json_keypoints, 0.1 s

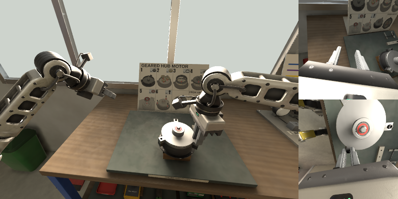R 421 -127 124, 0 1 -100, 99 17 1, 14. L 536 218 215, 65 -28 -71, -39 -92 0, 44. Base. Camera 130 9 441, 86 8 -51, 10 -100 0
{"right": {"points": [420.1, -128.1, 244.0, 403.8, -130.1, 123.9, 437.6, -124.4, 124.1]}, "left": {"points": [458.1, 251.2, 299.6, 523.9, 188.8, 214.8, 548.8, 247.5, 214.9]}, "base": [0.0, 0.0, 0.000]}

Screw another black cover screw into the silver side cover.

{"right": {"points": [420.6, -128.3, 244.0, 407.1, -137.6, 123.9, 434.4, -117.0, 124.2]}, "left": {"points": [458.0, 251.3, 299.5, 523.8, 188.9, 214.7, 548.7, 247.6, 214.8]}, "base": [-0.1, 0.0, 0.000]}
